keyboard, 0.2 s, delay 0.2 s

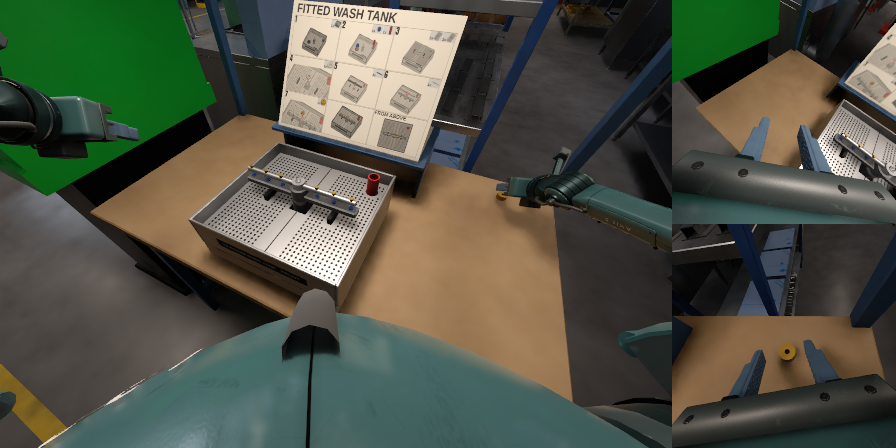R 500 474 531, 14 64 75, 98 -1 -17, 54. L -370 222 383, -7 63 77, 100 1 9, 40. Base. Head -4 50. Camera 531, 0 77 64, 100 0 0

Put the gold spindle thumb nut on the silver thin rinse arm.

R> d1 f14 w7
